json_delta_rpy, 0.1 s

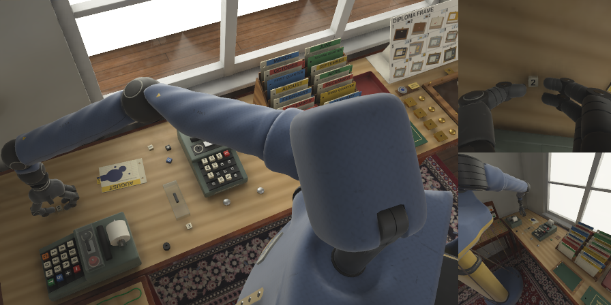R 920 -88 21, -1 0 -100, -55 -83 0, 27, tips 0 -25 158, 15 24 160, -15 24 160. Base. Camera 140 209 1357, 21 -50 -84, -90 -44 3

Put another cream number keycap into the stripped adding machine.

{"arm": {"position": {"x": -0.3, "y": 0.4, "z": -2.4}, "grip": 0.13, "index": {"index_x": 0.0, "index_y": -1.8, "index_z": 0.0}, "middle": {"middle_x": 0.0, "middle_y": -1.8, "middle_z": 0.0}}}
